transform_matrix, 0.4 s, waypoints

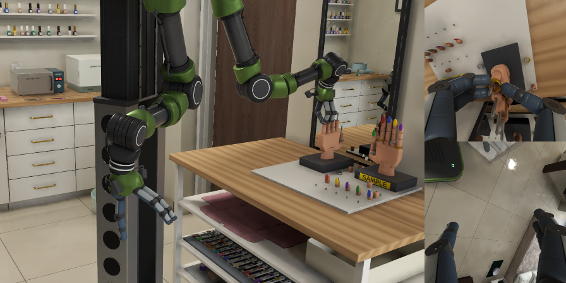R 142 -371 102, 50 0 -87, 87 0 50, 126, tips 0 -75 146, 12 74 147, -12 74 147. L 382 595 187, 10 -15 -98, -60 78 -18, 15, tips 0 17 129, 12 -15 131, -12 -15 130. Base. Camera 708 -1375 637, -36 89 -27, 92 38 4
right matrix: 0.001 0.866 0.501 0.142 1.000 0.000 -0.001 -0.371 -0.001 0.501 -0.866 0.102; gripper: 0.126; thumb: 0.000 -0.075 0.146; index: 0.012 0.074 0.147; middle: -0.012 0.074 0.147
left matrix: -0.796 -0.597 0.100 0.382 -0.605 0.782 -0.148 0.595 0.011 -0.178 -0.984 0.187; gripper: 0.015; thumb: 0.000 0.017 0.129; index: 0.012 -0.015 0.131; middle: -0.012 -0.015 0.130
base: 0.000 0.000 0.000

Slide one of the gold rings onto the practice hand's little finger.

left matrix: -0.796 -0.597 0.101 0.385 -0.606 0.782 -0.146 0.593 0.009 -0.177 -0.984 0.183; gripper: 0.013; thumb: 0.000 0.016 0.129; index: 0.012 -0.014 0.130; middle: -0.012 -0.015 0.131
